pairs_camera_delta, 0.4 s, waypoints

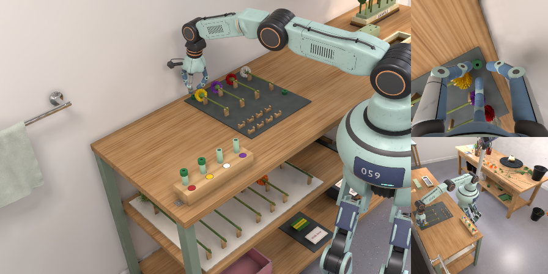R -50 -195 1882, -6 73 68, 24 -65 72, 31, tips 0 -24 147, 20 12 147, -21 11 146. Base. Camera 1001, -10 -80 -59

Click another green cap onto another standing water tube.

position x=+0 y=+5 z=+3 rotation rx=+0.3 ry=-0.1 rz=+0.2 grip=-1 thumb thumb_x=+0 thumb_y=+0 thumb_z=+0 index index_x=+0 index_y=+0 index_z=+0 middle middle_x=+1 middle_y=+0 middle_z=+0 | base forward=+0 left=+0 turn_left=+0.0
